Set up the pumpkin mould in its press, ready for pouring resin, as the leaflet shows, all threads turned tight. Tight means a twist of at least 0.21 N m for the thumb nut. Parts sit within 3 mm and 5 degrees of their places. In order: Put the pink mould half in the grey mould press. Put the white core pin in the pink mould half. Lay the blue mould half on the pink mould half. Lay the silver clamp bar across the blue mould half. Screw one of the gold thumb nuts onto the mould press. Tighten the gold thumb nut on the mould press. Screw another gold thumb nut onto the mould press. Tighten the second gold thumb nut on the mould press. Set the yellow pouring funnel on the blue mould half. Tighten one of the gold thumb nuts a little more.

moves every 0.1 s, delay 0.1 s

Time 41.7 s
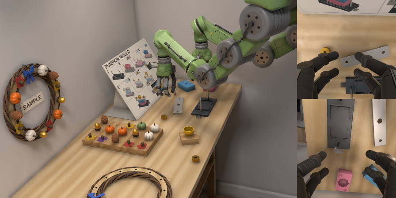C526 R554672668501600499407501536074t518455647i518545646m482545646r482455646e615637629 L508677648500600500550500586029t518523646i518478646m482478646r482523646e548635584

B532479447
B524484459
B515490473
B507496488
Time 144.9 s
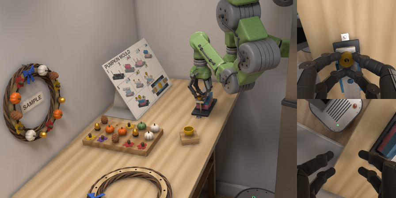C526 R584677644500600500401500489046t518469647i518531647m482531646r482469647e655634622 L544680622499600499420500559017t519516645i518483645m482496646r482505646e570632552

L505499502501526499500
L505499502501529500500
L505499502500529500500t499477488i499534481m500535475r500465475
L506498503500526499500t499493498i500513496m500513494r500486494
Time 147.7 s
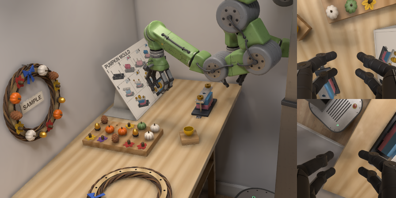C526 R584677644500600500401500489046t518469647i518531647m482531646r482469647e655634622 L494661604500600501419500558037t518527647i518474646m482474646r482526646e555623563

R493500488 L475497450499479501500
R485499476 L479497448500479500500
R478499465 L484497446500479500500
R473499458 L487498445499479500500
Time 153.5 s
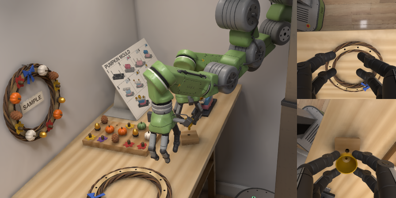C526 R526676569500600500401500484021t519481646i518518646m482520646r482481646e592632606 L499658488500600500459500409040t518528647i518472646m482472646r482528646e553622537

R525475541500487500500t499506498i500492497m500492497r500507497 L476499551501489500500
R532484547501485499500m500491497r500508497 L474500551501488500500
R534490548501484499500t500507498 L474499551501488500500
R536494547501483499500 L475499551501488501500
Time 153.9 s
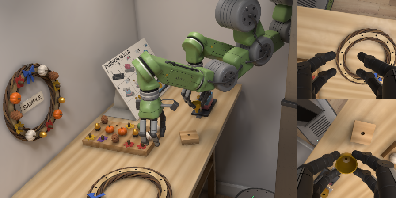C526 R538668587499600499406499465021t519481646i518518646m482520646r482481646e605631616 L490658510500600499475500403040t518528647i518472646m482472646r482528646e553623544

R537496547501482499500 L476499551501487501500
R538497546501481499500 L478499552501487501500
R540499545501481499500 L481499554501487500500
R541500545501481499500 L485500555501487500500
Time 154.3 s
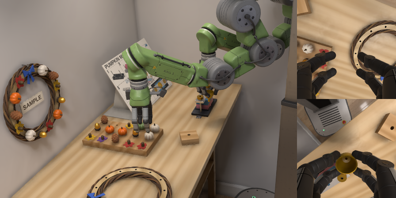C526 R554667605499600499419499442021t519481646i518518646m482520646r482481646e624630626 L481658532500600500493500400040t518528647i518472646m482472646r482528646e551623549

R541500544501481499500 L489500556500486501500
R542501543501481499500 L494500556500486501500
R543502542502482499500e549495506 L498500557501487501500
R545503541502483499500e549499500 L501500557501488500500
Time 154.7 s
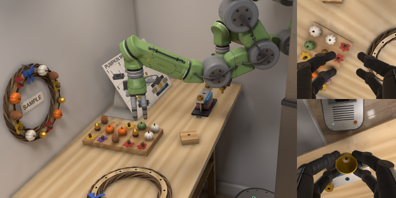C526 R572667621499600499437499422021t519481646i518518646m482520646r482481646e645628630 L479658556500600499512499401040t518528647i518472646m482472646r482528646e551624554

R546504540501483499500 L504500557501488500500
R546506538501485499500 L508500556501489500500
R544508535501486499500 L511501556501489500500
R535511525501490499500 L515501554501490500500
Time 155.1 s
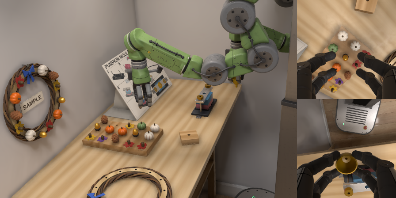C526 R591669636499600499455499411021t519481646i518518646m482520646r482481646e662632623 L483659579500600499528499404040t518528647i518472646m482472646r482528646e551624559

R524513515501493499500 L518501553501491501500
R513510507 L522502552501494500500
Rt499504499i501496498m501494498r501504499 L526502551
R501501501i501496498m501494498r501504499 L530502548
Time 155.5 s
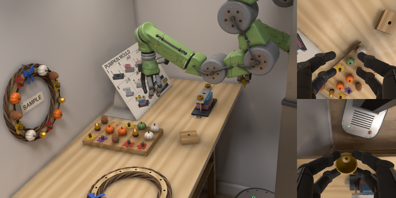C526 R597672640500600500461500408021t519481646i518518646m482520646r482481646e667633618 L492659601500600499537499407040t518528647i518472646m482472646r482528646e553624563

Ri501495498m501494498r501504499 L534502546501500500500
Ri501495499m501494499r501504499 L538502542
Ri501495499m501494498r501504499 L541503539
L543504536
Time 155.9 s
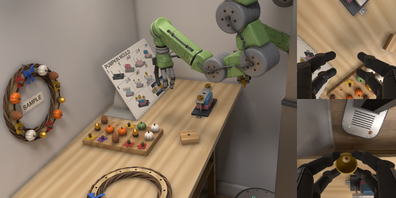C526 R597672640500600500461500408022t518481646i518518646m482520646r482481646e667633618 L509661618499600499537499407040t518528647i518472646m482472646r482528646e558626566

L545505533
L547506530e512502501
L549507528e512500500
L550509527e511501501
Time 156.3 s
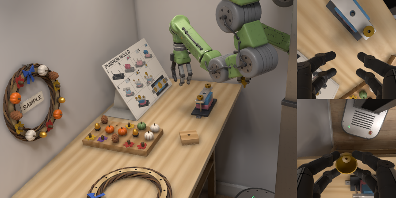C526 R597672640500600500461500408021t518481646i518518646m482520646r482481646e667633618 L531663632499600499537500407040t518528647i518472646m482472646r482528646e563627567

L549512526e509503504
L544514529e506504510
L536515532e503504516
L524514528
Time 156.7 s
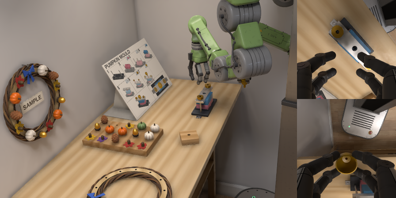C526 R597672640500600500461500408021t518481646i518518646m482520646r482481646e667633618 L547669642499600499537499407040t518528647i518472646m482472646r482528646e565628571

L513511521
L505506512
hold
hold
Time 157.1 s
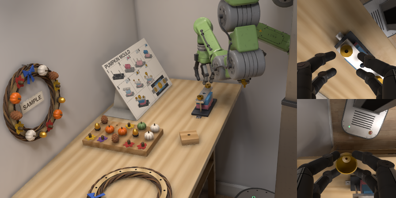C526 R597672640500600500461500408021t518481646i518518646m482520646r482481646e667633618 L551672648500600499537499407040t518528647i518472646m482472646r482528646e566630575

hold
Ri501496499m501494499r501504499
Ri501496499m501494499r501504499
Ri501495498m501494498r501504498 L499500499
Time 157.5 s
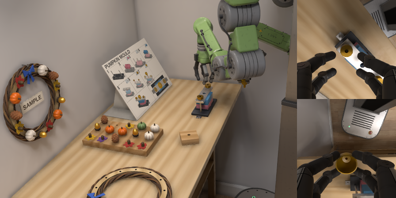C526 R597672640500600500461500408022t518481646i518519646m482520646r482481646e667633618 L551672648500600500537500407040t518528647i518472646m482472646r482528646e566630575

Ri501495499m501494498r501504499 L499500498
Ri501495499m501494498r501504499 L499500498
Ri501496499m501494498r501504499
Ri501496498m501494498r501505498
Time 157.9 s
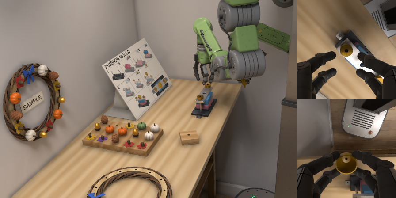C526 R597672640500600500461500408022t518481646i518518646m482520646r482481646e667633618 L551672647500600500537500407040t518528647i518472646m482472646r482528646e566630575

Ri501496498m501494498r501505498
Ri501496499m501494498r501504499 L500505500
Ri501495499m501494498r501504499 L500514500
L500519500
Ri501495499m501494498r501504499 L500518499
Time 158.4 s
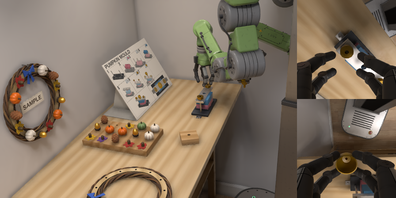C526 R597672640500600500461500408022t518481646i518518646m482520646r482481646e667633618 L551677648500600499537500407040t518528647i518472646m482472646r482528646e566632575

Rt500505498i501496498m501494498r501504499 L500512499t500495500i500504500m500504500r500496500
Ri501496498m501494498r501504499
Ri501496498m501494498r501504499 Lt500495500r500496500
Ri501495499m501494498r501504499 Lt500495500i500504500m500504500r500496500
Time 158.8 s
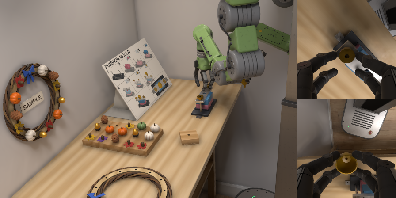C526 R597672640500600500461500408021t519481646i518519646m482520646r482481646e667633618 L551680648500600500537500407031t518523647i518475646m482476646r482524646e566634574

Ri501495499m501494498r501504499 Lt500495500m500504500r500496500
Ri501495499m501494499r501504499 Lt500498500i500504500r500496500
Ri501495499m501494499r501504499 Lt500501500i500504501m500504501r500496501
Ri501495499m501494499r501504499 L500500500m500504500r500496500
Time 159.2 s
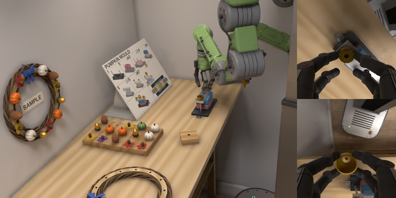C526 R597672640500600500461500408021t519481646i518519646m482520646r482481646e667633618 L551680647500600500537500407026t518521647i518479647m482480647r482519647e566634574

Ri501495499m501493498r501504499 Li500499500m500504500r500495500
Ri501495499m501493498r501504499 Lm500505500r500494500
Ri501495499m501493498r501504499 Lm500505500
Ri501495499m501494498r501504499 Lm500505500r500495500
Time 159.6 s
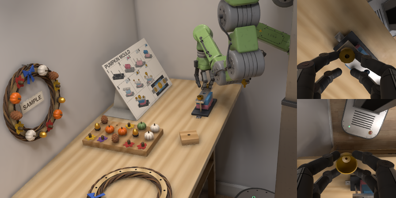C526 R597672640500600500461500408021t519481646i518519647m482520646r482481646e667633618 L551680648500600500537500407028t518522647i518478647m482486647r482514647e566634574

Ri501495498m501494498r501504499 Lm500505500r500494500
Ri502495498m501494498r502504499 Lm500505500
Ri502495498m502494498r502504499 Lm500505500r500494500
Ri502496499m502494498r502504499 Lm500505500r500495500
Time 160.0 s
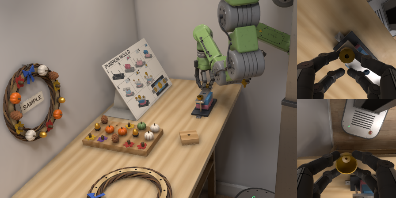C526 R597672640500600500461500408021t519481646i518518646m482520646r482481646e667633618 L551680648500600500537500407028t518522647i518478647m482491647r482508647e566634574

Ri502496499m502494498r502504499 Lm500505500
Ri502496499m502494498r502504499 Lt500486495i500519493m500517491r500482490
Ri502495499m502494498r502504499 Lt500473488i500536482m500533477r500466476
Ri502495499m502494498r502504499 Lt500465480i500545470m500542463r500457462
Ri502495499m502494498r502504499 Li500544471m500541465r500458464
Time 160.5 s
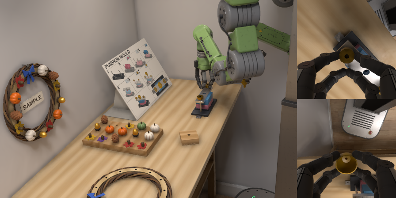C526 R597672640500600500461500408021t519481646i518518647m482520646r482481646e667633618 L551680647500600500537500407021t518518646i518482645m482495645r482504645e566634574

Ri502495498m502494498r502504499 Li500545471r500458464
Ri502495498m502494498r502504499 Lm500541466
Ri502495498m502494498r502504499
Ri502496499m502494498r502504499
Ri502496499m502494498r502504499 L499499500500505500500
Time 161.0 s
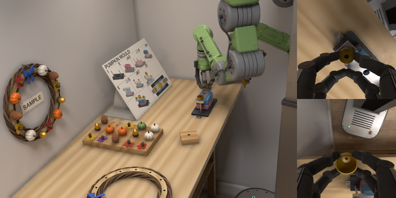C526 R597672640500600500461500408021t519481646i518518646m482520646r482481646e667633618 L551680647500600500537500407021t518518646i518481645m482495645r482504645e566634574

Ri502496499m502494498r502504499 L499499502500515500500
Ri502495499m502494498r502504499 L499499504500525500500
Ri502495499m502494498r502504499 L499499505501533500500
Ri502495498m502494498r502504499 L500499505501537500500e499491503
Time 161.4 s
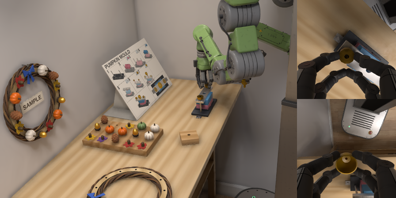C526 R597672640500600500461500408021t519481646i518518647m482520646r482481646e667633618 L551680649500600500513500401021t518518646i518482645m482495645r482504645e565633575

Ri502495498m502494498r502504499 L500499505500538500500e499490503
Ri502495498m502494498r502504499 L501499505500537500500e499491504
Ri502496499m502494498r502504499e499504500 L502499505500537500500
Ri502496499m502494498r502504499 L503499505500537500500
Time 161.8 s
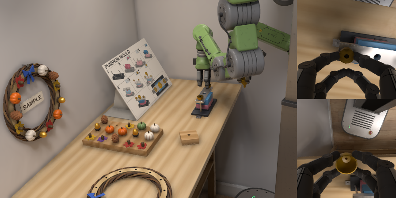C526 R597672640500600500461500408021t519481646i518518646m482520646r482481646e667633618 L551680651500600500460500408021t519518646i518481645m482495645r482504645e565630576

Ri502496499m502494498r502504499 L504499504500537500500
Ri502495499m502494498r502504499 L504499504500537500500
Ri502495499m502494498r502504499 L505499503500538500500
Ri502495498m502494498r502504499 L505499502500538500500
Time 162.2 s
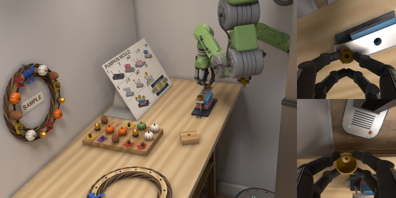C526 R597672640500600500461500408021t519481646i518518646m482520646r482481646e667633618 L552680653500600500419500441021t519518646i518481645m482495645r482504645e566628578

Ri502495498m502494498r502504499 L505499501500538499500
Ri502495498m502494498r502504499 L506499501500537499500
Ri502496499m502494498r502504499 L506499500500537500500
Ri502496499m502494498r502504499 L506499499500538500500
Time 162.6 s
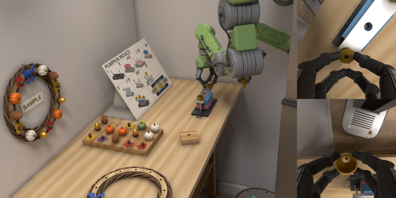C526 R597672640500600500461500408021t519481646i518518646m482520646r482481646e667633618 L555680654500600500400500490021t519518646i518481645m482495645r482504645e566626578

Ri502495499m502494498r502504499 L506499498500538500500
Ri502495499m502494498r502504499 L506499497500538500500
Ri502495499m502494498r502504499 L505499497500538500500
Ri502495498m502494498r502504499 L505499496500537500500e502502497
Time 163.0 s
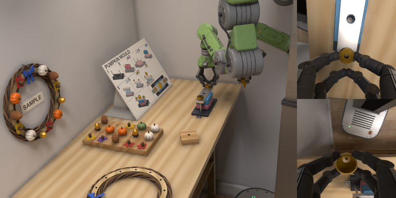C526 R597672640500600500461500408021t519481646i518518646m482520646r482481646e667633618 L557680653500600500413500549021t519518645i518481645m482495645r482504645e567624577

Ri502495498m502494498r502504499 L505499495500538500500
Ri502495498m502494498r502504499 L504499495500538500500e502502496
Ri502496499m502494498r502504499 L503499494500538500500e501501495
Ri502496499m502494498r502504499 L503499494500538500500e501503495
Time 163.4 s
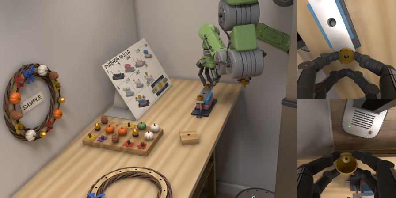C526 R597672640500600500461500408021t519481646i518518646m482520646r482481646e667634618 L559680652500600500444500583021t520518645i518481645m482495645r482504645e567625575

Ri502495499m502494498r502504499 L502500494500539500500e501502495
Ri502495499m502494499r502504499 L502499502500486499500e500499502
Ri502495499m502494499r502504499
Ri502495498m502494498r502504499 Lt499469483i501543471
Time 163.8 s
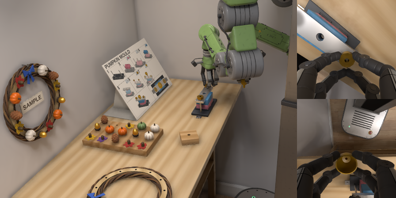C526 R597672640500600500461500408021t519481646i518518646m482520646r482481646e667634618 L557680650500600500453500588016t519516645i518483645m482495645r482504645e567625575

Ri502495498m502493498r502504499
Ri502495498m502493498r502504499
Ri502495499m502494498r502504499 L507499502501504500500
Ri502495499m502494498r502504499 L507499502501511500500e501503500
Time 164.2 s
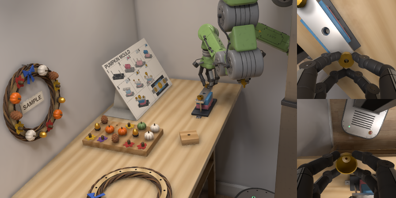C526 R597672640500600500461500408021t519481646i518518646m482520646r482481646e667634618 L557680650500600500451500587016t518516645i518483645m482495645r482504645e567625575

Ri502495499m502494498r502504499 L507498501500519499500t500470484i501543471e501503500
Ri502495498m502494498r502504499 L507498501500524499500i501543471
Ri502495498m502494498r502504499 L507499500500527499500i501544470
Ri502495498m502494498r502504499e500499500 L507499500500529500500t498471484i501544470e501502499
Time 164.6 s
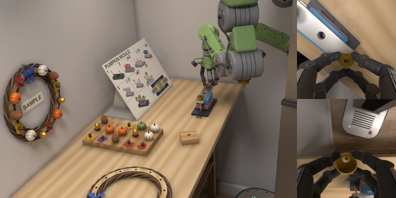C526 R597672640500600500461500408021t519481646i518518646m482520646r482481646e667634618 L558680650500600500482500598016t521515645i518483645m482495645r482504645e567625574

Ri502496499m502494498r502504499 L506499500500528499500t498485493i501525488m500524486r500475485
Ri502496499m502494498r502504499 L508498501500525499500t499502500i500499500m500501500r500499500
Ri502495499m502494498r502504499 L510498501500517499500t500504501i500497501m500499500r500501500
Ri502495499m502494498r502504499 Lt500505501i500498501r500501500
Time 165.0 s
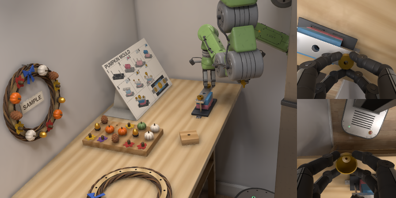C526 R596672640500600500461500408021t519481646i518518646m482520646r482481646e667634618 L557680649499600500514500599016t521514644i518481646m482494646r482506646e567625574

Ri502495499m502494498r502504499 Lt500503500i500501500m500499499r500501499
Ri502495498m502494498r502504499 Lt500503500i500502499m500498499r500501499
Ri502495498m502494498r502504499 Lt499510501i500497499m500487500r500512500
Ri502495498m502494498r502504499 Lt499510502i500495499m500482501r500518501
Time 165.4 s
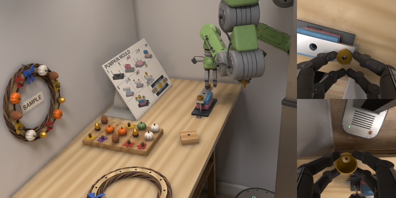C526 R597672640500600500461500408021t519481646i518518646m482520646r482481646e667634618 L559680649500600499518501598031t520521645i518474647m482489645r482510646e568625574

Ri502496499m502494498r502504499 L500500500500500500500t499507501i500494499r500516501
Ri502496499m502494498r502504499 Lt499501501i500496500
Ri502495499m502494498r502504499 Lt499499500i500500501r500504500
Ri502495499m502494498r502504499 L500492499i500503500r500502500
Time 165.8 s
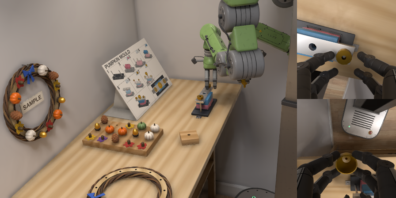C526 R597672640500600500461500408021t519481646i518518646m482520646r482481646e667634618 L559680650500600499518501598042t519527647i518469646m482475646r482525647e568625574

Ri502495499m502494498r502504499 L500481499i500505500m500499500
R493496498i502495498m502494498r502504499 L493474497
R482490496i502495498m502494498r502504499e493498504 L482475494i500502500e495502502
R469487494i502495498m502494498r502504499e471496515 L468484491e492508501
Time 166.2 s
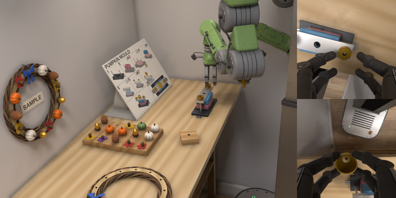C526 R594671640500600500461500408021t519481646i518518646m482520646r482481646e664633620 L556671649500600500518500598037t518526646i518474646m482474646r482526647e567623574

R457488492500500500500i502496499m502494498r502504499 L456498488e490509499
R450489491i502496499m502494498r502504499 L449507486500500500500
R449491490i502494499m502493498r502505499 L448511485
R450491490t499506498i502493498m502492497r502506498 L448510485
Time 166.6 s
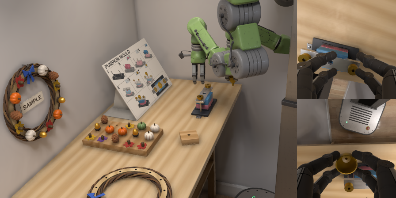C526 R578667638500600500461500408021t519481646i518518646m482520646r482481646e646631627 L539672645501600500518500598037t518526646i518474646m482474646r482526647e562626574

R450491490500500502500t499507498i503492497m502491497r503507498 L449509485
R452493491i503493497m502491497r503507498e455494503 L450507485e491502502
R454497491i502493497m502491497r502507498e458494501 L451506485e482498504
R464503493i502493498m502491497r502507498e467498500 L457505487
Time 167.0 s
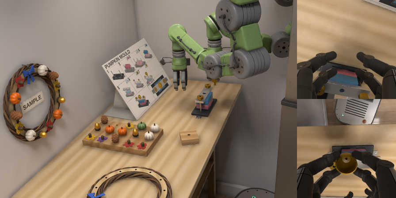C526 R557664635500600500461500408021t518481646i518518646m482520646r482481646e627628629 L517676640501600500518500598037t518526646i518474646m482474646r482526647e555626576

R480511495i502493498m502491497r502507498e484505500 L468504490
R493512498i502493498m502491497r502507498e496507500 L481501494
R500506500t500505498i502494498m502492497r502505498e501504500 L493499498
R502501500t500504499i502496499m502494499r502504499e501502500
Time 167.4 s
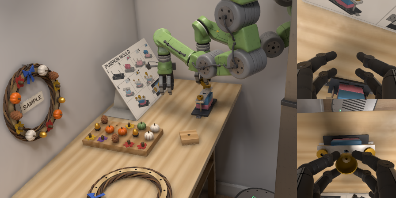C526 R549668634499600500461500408021t518481646i518518646m482520646r482481646e622630629 L505677637501600500518500598037t518526646i518474646m482474646r482526647e551626577

Ri502496499m502494499r502504499e500501500 L502499500
Ri502496499m502494498r502504499
Ri502496499m502494498r502504499
Ri502496499m502494498r502504499
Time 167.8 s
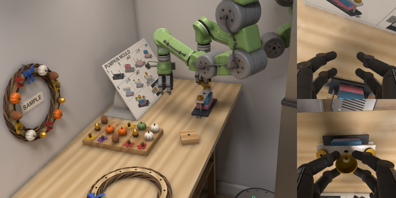C526 R549668634499600500461500408021t519481646i518518646m482520646r482481646e623630629 L505677638500600500518500598037t518526646i518474646m482474646r482526647e551626577

Ri502496499m502494498r502504499 L501499500
Ri502496499m502494498r502504499 L502499500
Ri502496499m502494498r502504499
Ri502496498m502494498r502504498
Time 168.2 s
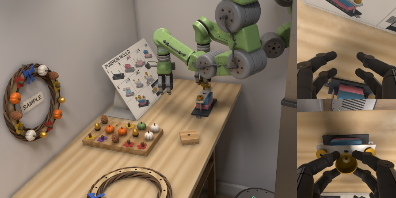C526 R549668634499600500461500408022t519481646i518518646m482520646r482481646e623630629 L505677638500600500518500598037t518526646i518474646m482474646r482526647e552626577

Ri502495498m502494498r502504498
Ri502496499m502494498r502504499
R501501500i502496499m502494498r502504499
R501502500i502496499m502494498r502504499
R502505499i502496499m502494498r502504499
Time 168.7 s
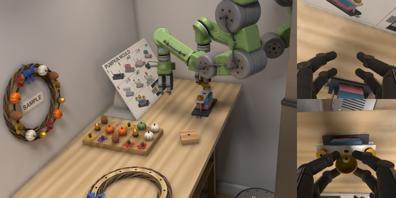C526 R549669634499600500461500408021t519481647i518518646m482520646r482481646e623630629 L505677638500600500518500598037t518526646i518474646m482474646r482526647e551626577

R501508499i502496499m502494498r502504499e501502500
R501510499i502496499m502494498r502504499e501502500
R501511500i502496499m502494498r502504499e501502500
R501511500i502496499m502494499r502504499e502503500
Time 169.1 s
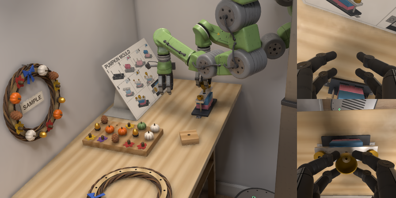C526 R549673634499600500461500408021t519481647i518518646m482520646r482481646e624631629 L505677638500600500518500598037t518526646i518474646m482474646r482526647e552626577

R501510500i502496499m502494499r502504499
R501509499i502496499m502494498r502504499
R501507499i502496499m502494498r502504499
R501505500i502495499m502494498r502504499
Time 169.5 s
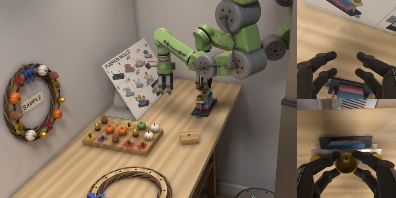C526 R549677634499600500461500408021t519481647i518518646m482520646r482481646e624633629 L505677638500600500518500598037t518526646i518474646m482474646r482526647e551626577

R501504500i502496499m502494498r502504499
Ri502496498m502494498r502504499
Ri502496498m502494498r502504499
Ri502496499m502494498r502504499
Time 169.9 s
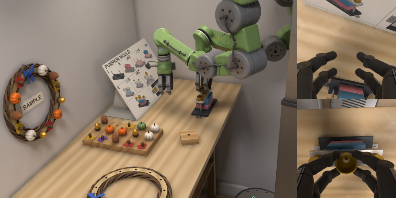C526 R549678634499600500461500408021t519481647i518518646m482520646r482481646e625634629 L505677638500600500518500598037t518526646i518474646m482474646r482526647e551626577

Rt499505498i502496499m503494498r502505499
Rt500504499i502497499m502496499r502503499
Rt500501500i501499500m501498500r501501500
Rt500499500i500501500m500501500r500499500
Rt500498500i500501500r500498500
Rt500498500i500502500m500502500r500498500
